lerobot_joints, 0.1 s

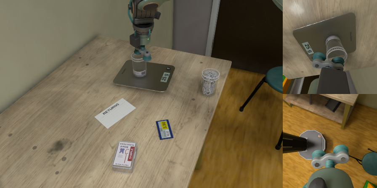R joints 142 27 58 103 35 -53 86, 474 -60 1170, -11 47 -88, 98 22 0, 40. L joints 123 24 -52 70 -43 -38 119, 524 659 967, 10 9 -99, 73 67 13, 0. Torso joints 656. Camera -170 620 1413, 73 6 -68, 2 -100 -7
{"right_j1.pos": 142.1, "right_j2.pos": 27.5, "right_j3.pos": 57.8, "right_j4.pos": 103.4, "right_j5.pos": 34.9, "right_j6.pos": -52.6, "right_j7.pos": 86.5, "right_grip.pos": 100, "left_j1.pos": 122.6, "left_j2.pos": 23.6, "left_j3.pos": -52.3, "left_j4.pos": 69.9, "left_j5.pos": -43.5, "left_j6.pos": -37.7, "left_j7.pos": 118.9, "left_grip.pos": 0, "t1.pos": 656.3}

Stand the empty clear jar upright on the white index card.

{"right_j1.pos": 142.1, "right_j2.pos": 27.5, "right_j3.pos": 57.8, "right_j4.pos": 103.4, "right_j5.pos": 34.9, "right_j6.pos": -52.7, "right_j7.pos": 86.4, "right_grip.pos": 100, "left_j1.pos": 121.3, "left_j2.pos": 28.4, "left_j3.pos": -47.9, "left_j4.pos": 62.0, "left_j5.pos": -45.0, "left_j6.pos": -47.8, "left_j7.pos": 121.6, "left_grip.pos": 0, "t1.pos": 656.3}
